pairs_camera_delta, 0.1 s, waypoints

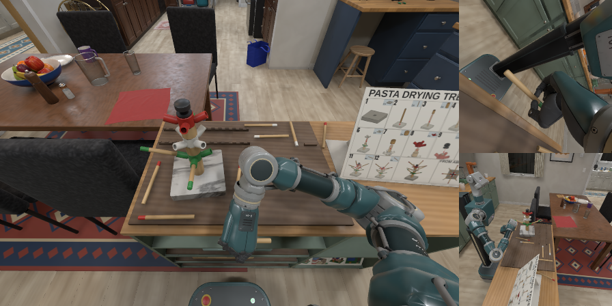R 9 226 443, -34 60 72, 3 77 -63, 1, tips 18 34 106, 19 56 108, 7 45 63, -10 43 56, -22 41 51. Base. Head 0 50. Camera 535, 0 -64 -77

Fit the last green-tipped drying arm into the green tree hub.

position x=-3 y=-10 z=+1 rotation rx=+0.1 ry=+0.0 rz=+3.5 grip=-1 thumb thumb_x=+0 thumb_y=+3 thumb_z=-1 index index_x=+1 index_y=-3 index_z=-2 middle middle_x=+0 middle_y=+0 middle_z=+1 ring ring_x=+0 ring_y=-1 ring_z=+1 little little_x=+1 little_y=+0 little_z=+0 | base forward=+0 left=+0 turn_left=+0.0 | head pan=-0.2 tilt=+0.0
